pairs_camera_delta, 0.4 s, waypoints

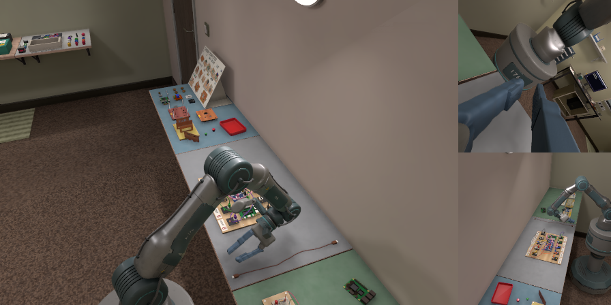R 10 346 1191, -79 60 -13, -62 -77 17, 21. Base. Camera 1063, -3 -81 -58

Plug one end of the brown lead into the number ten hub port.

position x=+23 y=+53 z=+7 rotation rx=-18.3 ry=+22.1 rz=+4.9 | base forward=+0 left=+0 turn_left=+0.0
